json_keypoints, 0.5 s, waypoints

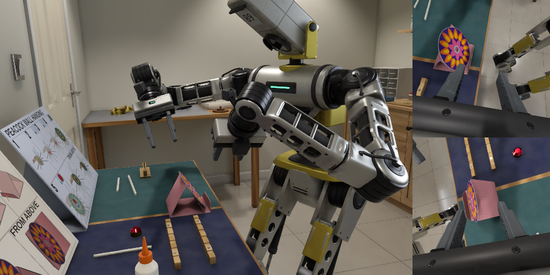R 464 -106 185, 5 54 -84, 89 -41 -21, 50. L 392 84 168, -24 -67 -70, -91 42 -9, 50. Base. Camera 898 688 399, -57 -79 -23, -80 60 -4
{"right": {"points": [457.6, -171.7, 285.2, 432.6, -91.9, 192.3, 494.9, -120.9, 177.2]}, "left": {"points": [421.2, 164.4, 252.6, 360.6, 98.7, 165.2, 424.2, 69.5, 171.3]}, "base": [0.0, 0.0, 0.000]}

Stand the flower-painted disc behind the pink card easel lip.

{"right": {"points": [452.0, -175.9, 293.0, 429.3, -99.1, 197.0, 492.3, -128.0, 184.8]}, "left": {"points": [420.0, 166.2, 254.6, 359.3, 100.5, 167.2, 422.8, 71.3, 173.2]}, "base": [-0.1, 0.1, 0.000]}
